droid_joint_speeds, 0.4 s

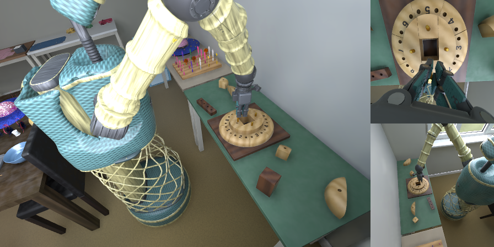R joints 142 17 24 119 -47 -39 59, 635 -130 153, 1 0 -100, -16 -99 0, 8. Torso joints 580. Base. Camera 335 -764 803, 1 71 -71, 97 -17 -15

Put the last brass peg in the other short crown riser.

[-0.01, -0.01, -0.01, 0.01, -0.01, 0.03, 0.01, 1.00, 0.000, 0.000, 0.000, 0.000]
